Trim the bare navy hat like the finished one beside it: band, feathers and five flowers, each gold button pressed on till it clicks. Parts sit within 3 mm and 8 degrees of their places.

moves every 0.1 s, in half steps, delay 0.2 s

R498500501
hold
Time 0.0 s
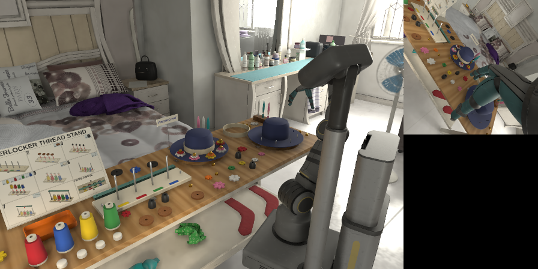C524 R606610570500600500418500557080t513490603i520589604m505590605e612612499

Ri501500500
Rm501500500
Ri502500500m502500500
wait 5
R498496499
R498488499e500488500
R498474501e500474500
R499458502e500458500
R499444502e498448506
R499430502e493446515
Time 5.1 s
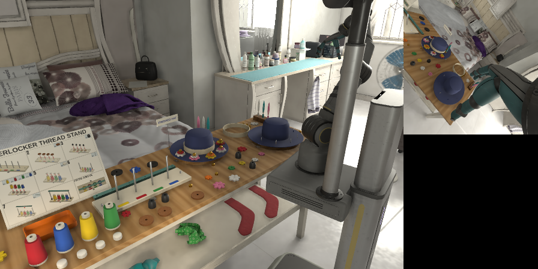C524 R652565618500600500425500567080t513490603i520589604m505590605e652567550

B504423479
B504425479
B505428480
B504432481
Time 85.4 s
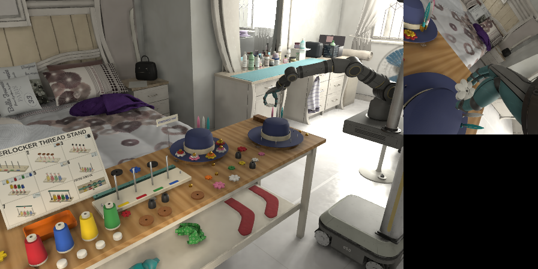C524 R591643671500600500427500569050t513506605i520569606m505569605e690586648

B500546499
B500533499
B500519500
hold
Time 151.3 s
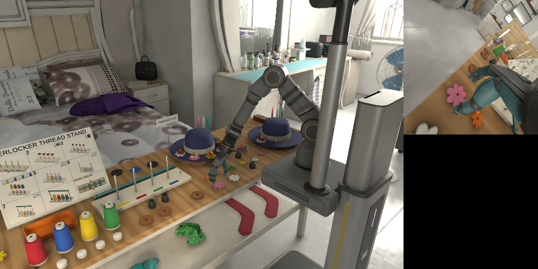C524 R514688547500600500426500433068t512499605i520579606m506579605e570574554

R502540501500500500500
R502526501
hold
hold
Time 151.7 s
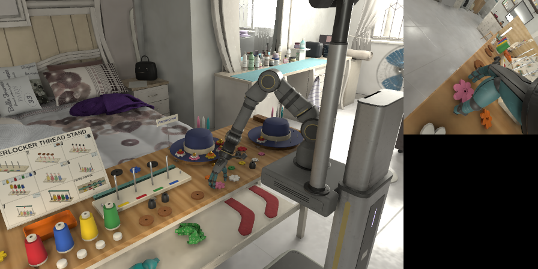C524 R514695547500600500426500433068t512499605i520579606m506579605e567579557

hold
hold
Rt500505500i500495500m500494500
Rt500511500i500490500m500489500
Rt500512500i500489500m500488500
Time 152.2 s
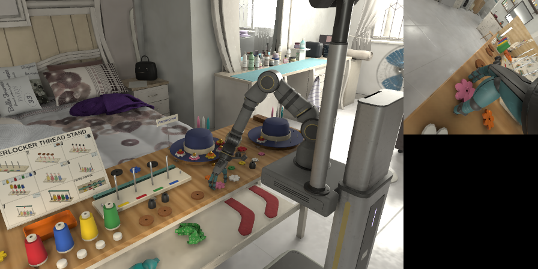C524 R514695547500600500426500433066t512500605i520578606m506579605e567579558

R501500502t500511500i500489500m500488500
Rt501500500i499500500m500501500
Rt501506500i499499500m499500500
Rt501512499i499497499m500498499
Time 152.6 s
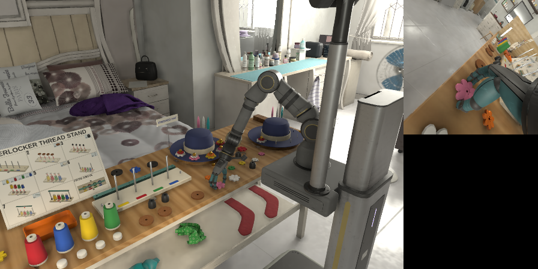C524 R514695547500600500426500433050t512507605i521570606m506570605e567579558

Rt501514499i499494499m500495499
Rt500514498i499491499m500493499
Rm500492499
hold
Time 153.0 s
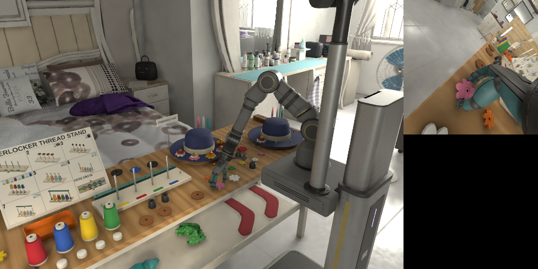C524 R514695547500600500426500433049t513509604i520571605m505570605e567579558

hold
R501478502
R506454508
R524430526500504500500
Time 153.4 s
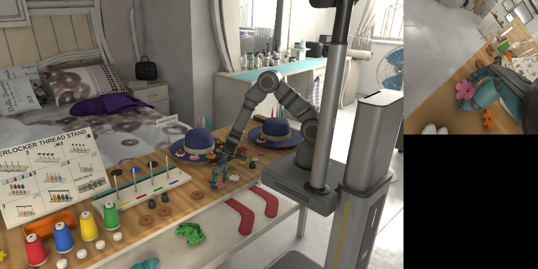C524 R514695547500600500426500433049t512509604i520570605m505570605e567579557

R544422547500508500500
R570434573500512500500
R588450591500514500500
R598464605500516500500
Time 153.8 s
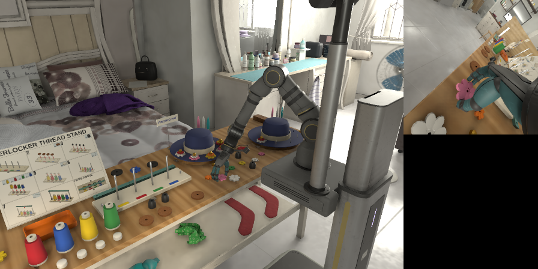C524 R519684553500600500424500435049t512508604i520570605m505570605e574571554

R603470608500516500500
R605474611498516499500
R605474611498516499500
R607476611498516499500
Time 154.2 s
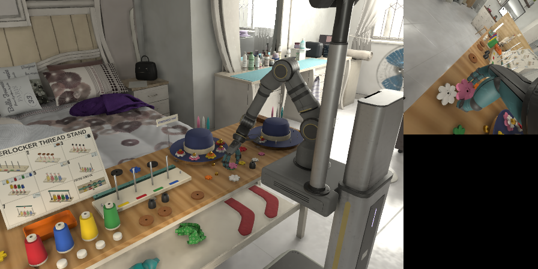C524 R536678571499600500418500443049t512508604i520570605m505570605e583566556

R605474611501516498500
R605476611501516498500
R605474611501516498500
R605476611500516500500
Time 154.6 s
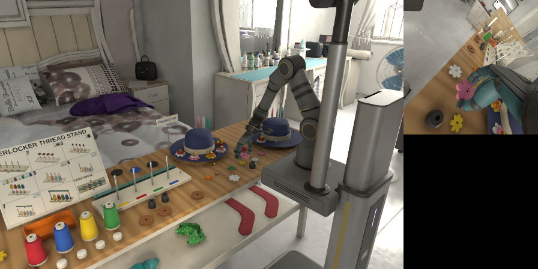C524 R552675588500600500413500450049t512508604i520570605m505570605e589565560

R607476611500516500500
R605476611500518500500
R605474611501518498500e533520543
R605474611501518498500
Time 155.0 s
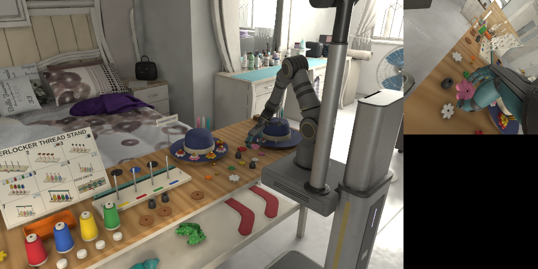C524 R566671603499600500410499457049t512508604i520570605m505570605e593567565

R605474611501516498500
R605476611500516500500
R605478609500516500500
R600482605500516500500
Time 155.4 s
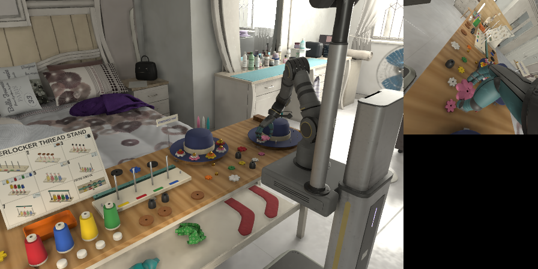C524 R582667621500600500406500465049t512508604i520570605m505570605e598571573

R592490596500516500500
R571506576
R549520552501508498500
R527522529502504499500
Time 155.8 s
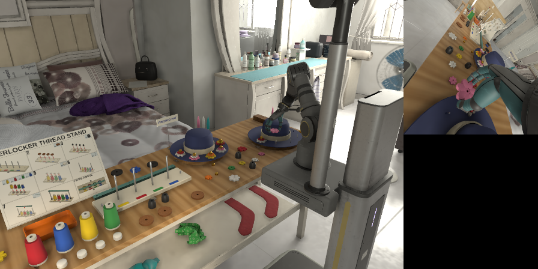C524 R597665636500600499404499473049t512508604i520570605m505570605e603579582

hold
hold
hold
hold
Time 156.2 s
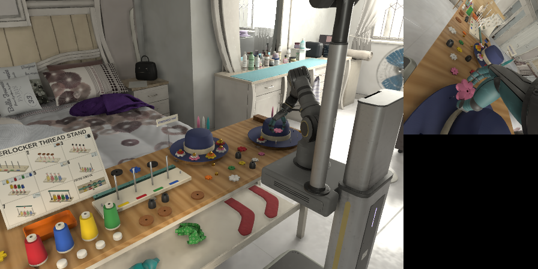C524 R600668640500600500403500475049t512508604i520570605m505570605e605583584

hold
R500498500t500515499i500492500
hold
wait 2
R498516499500502500500
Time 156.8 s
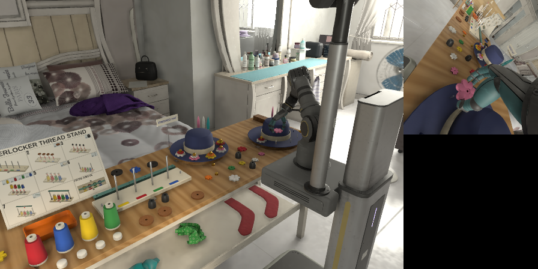C524 R600668640500600500403500475048t512508604i521570605m505570605e605583584

R496534499500504500500
R494552498500506500500
R496560499
R498556499
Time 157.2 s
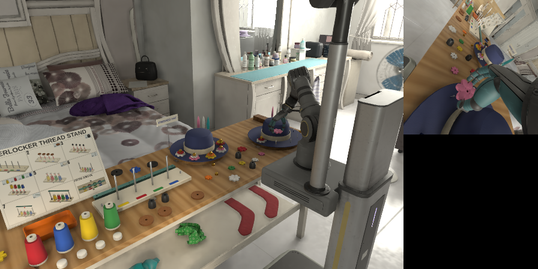C524 R600672639500600500403500476048t512508604i521570605m505570605e605584585

R498546499
R500528500
hold
hold
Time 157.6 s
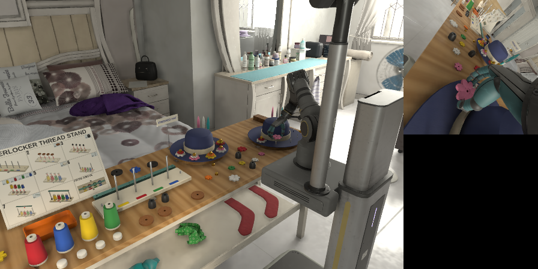C524 R600679639500600500403500477048t512508604i521570605m505570605e605588588

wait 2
R499500502
R499502502
R499504502t502515498i498493499
R499508502
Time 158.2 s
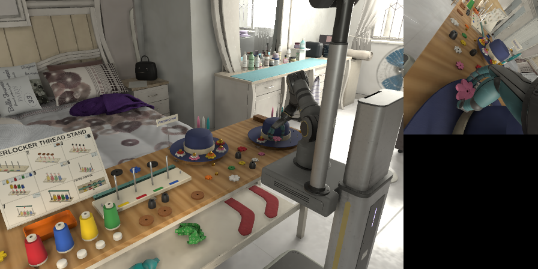C524 R600680639500600500403500477048t512508604i521570605m505570605e605588588

R499510502
R499512502
R498512499
R498512499
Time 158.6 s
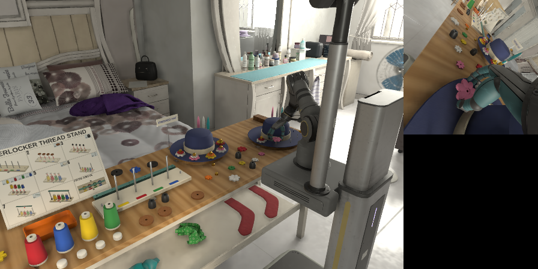C524 R600682640500600500403500477049t512509604i520570605m505570605e605589588

R498514499
R500514500
R500514500
R500514500
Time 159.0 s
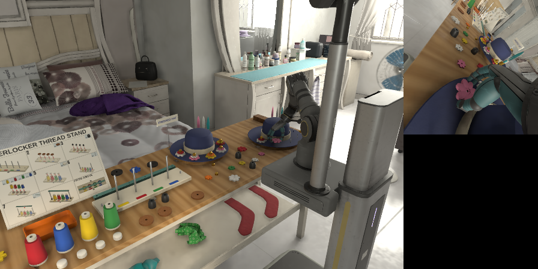C524 R600684640500600500403500477049t513508604i520570605m505570605e605590589

R500514500
R500514500
R500514500
R500512500
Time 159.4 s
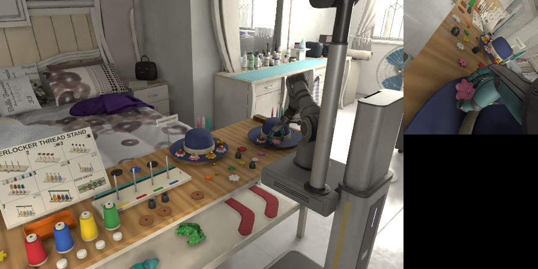C524 R600686640500600500403500477049t513509604i520570605m505570605e605592590

R500510500
hold
Rt500514499
hold
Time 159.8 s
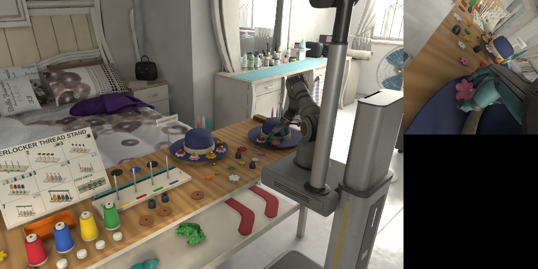C524 R600688640500600500403500477049t512508604i520570605m505570605e605593590

hold
Rt500507500i500496500m500497500
Rt501500500i500501500m500500501
Rt500499500m500501500
Rt500499500i500502500m500502500
Rt500499500i500502500m500503500
Rt500498500i500503500m500504500
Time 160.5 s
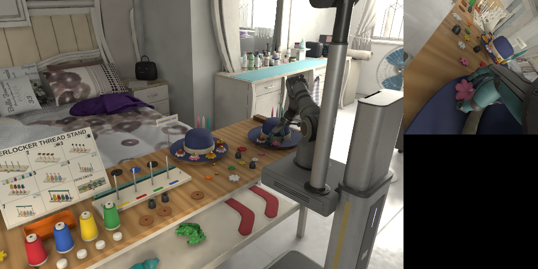C524 R600688640500600500403500477052t513506604i520571605m505570605e605593590

Rt500495500i500506500m500507500
Rt500496500i500506500m500507500
Rt500498500i500505500m500507501
Ri500501500
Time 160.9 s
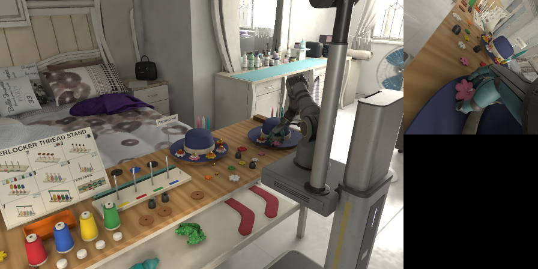C524 R600688640500600500403500477059t513503604i520575605m505574605e605593590

Ri500499500
R498498499i500498500
hold
R498496499
R499494502
R499490502m500499500
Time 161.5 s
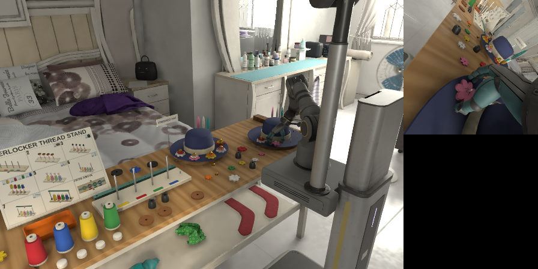C524 R599688639500600500403500477063t512502604i520577605m505579605e605592590

R500482500m500497500
R500472500
R500464500
R500458500m500499500
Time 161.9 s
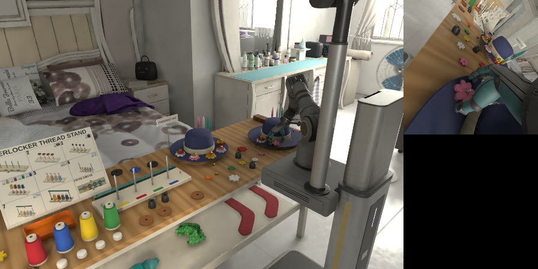C524 R599686640500600500403500477062t512502604i520576605m505578606e605591589

R500464500
R500476500
hold
hold
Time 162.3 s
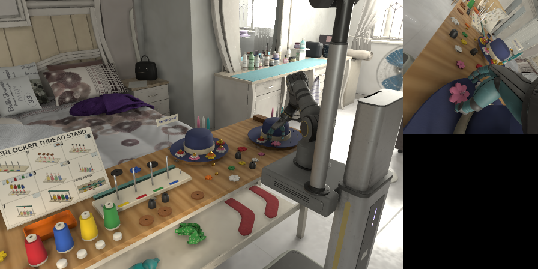C524 R600680640500600500403500477062t512502604i520576605m505577606e604588588

hold
hold
R485488487498504499500t500505500i500494500m500495500
R469480470498506499500
R443476445500512500500t500505500m500495500
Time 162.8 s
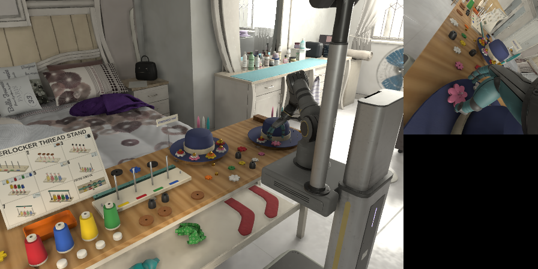C524 R600679640500600500403500477062t512502604i520576605m505577606e604588587

R422480426500516500500t500504500m500498499e475430444
R404488411499518502500t500508500i500496500m500496499
R396492400499520502500t500501500i500500501m500499500
R392494395500520500500i500501500
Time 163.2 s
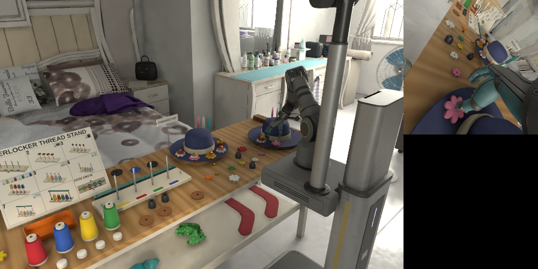C524 R591676632500600500401500484050t513508604i520571605m505571605e600578580

R392498395498520499500
R401514404498520499500
R414532418498516499500
R442546443500512500500
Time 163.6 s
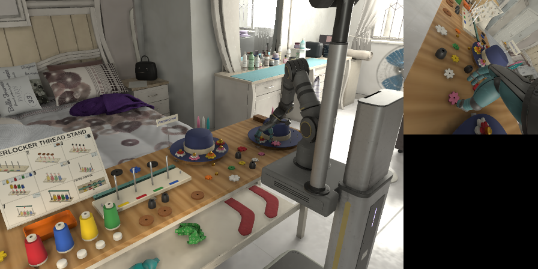C524 R575676616500600500400500494049t513509604i520571605m505570605e596569569

R465548464
R484538483
hold
hold
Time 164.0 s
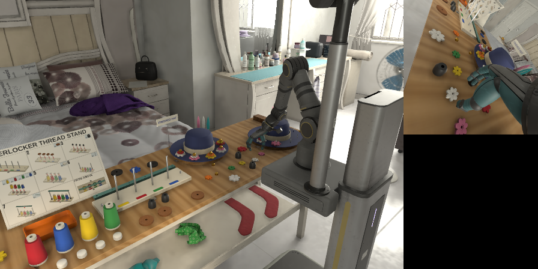C524 R565682607500600500400500501049t513509604i520571605m505570605e594569569

hold
hold
hold
hold
R501500502
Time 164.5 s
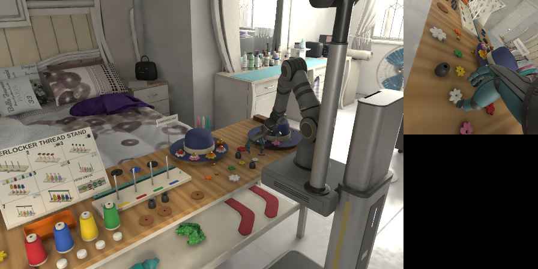C524 R565684606500600500400500501049t513509604i520571605m505570605e594570569

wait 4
R500516500
R500532500
R500548500498498499500
R499554502
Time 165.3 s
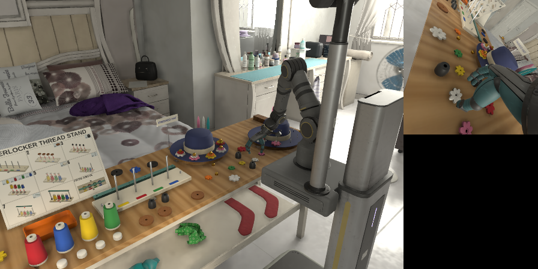C524 R565685606500600500400500501049t513509604i520571605m505570605e593571571

R499550502
R500540500
R500526500
hold
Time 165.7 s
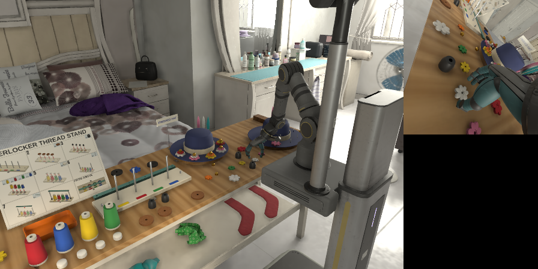C524 R565693606500600499400500500049t513509604i520571605m505570605e592576576

hold
hold
hold
Rt500506500i500494500m500495500
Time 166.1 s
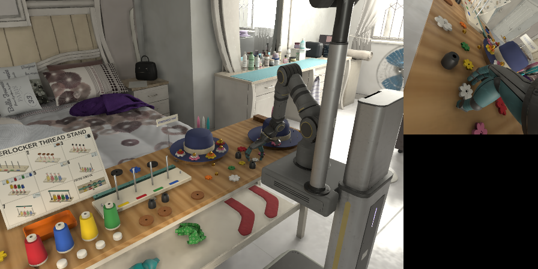C524 R565695606500600500400500500049t513509604i520571605m505570605e591577577

Rt500511500i500488500m500489500
Rt500512500i500488500m500488500
R502502501500500500500t500511500i500489500m500488500
Rt500501500i499500500m500495500
R500502500t500504499i499499499m500499499
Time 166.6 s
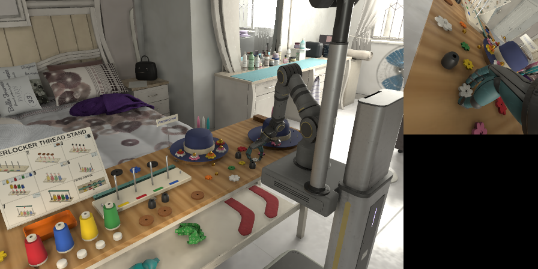C524 R565695606500600500400500500032t512515605i521560606m505560605e591577577

Rt501510498i499497499m500498499
Rt501515497i499493499m500496498
Rm500495498
Rt501515497i499492498m500493498
